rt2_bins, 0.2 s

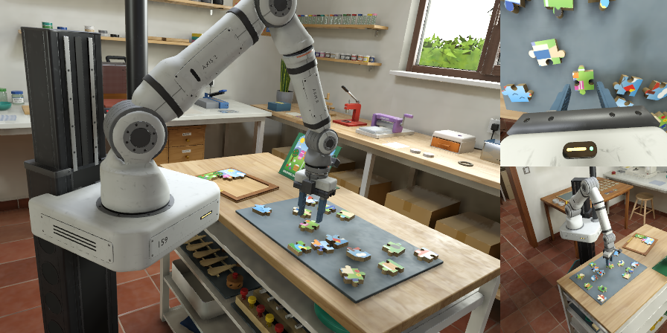R 343 396 53, -1 0 -100, 98 -20 -1, 50. Base. Camera 617 -569 507, -42 85 -31, 88 47 8

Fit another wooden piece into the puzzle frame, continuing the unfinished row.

0 128 128 127 128 128 128 140 128 128 128
